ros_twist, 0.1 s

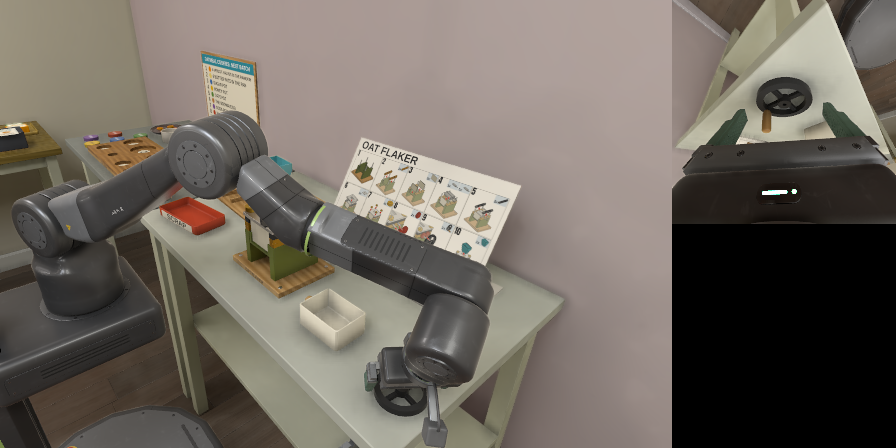R 380 -599 906, 30 40 -86, -80 60 0, 110. Base. Camera -20 -872 1431, 59 66 -47, 76 -66 2

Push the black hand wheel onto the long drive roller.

twist: {linear: {x: -0.003, y: 0.000, z: -0.003}, angular: {x: 0.00, y: 0.00, z: 0.00}}
gripper: {position: 0.109}
cmd_vel: {linear: {x: 0.000, y: 0.000}, angular: {z: 0.00}}
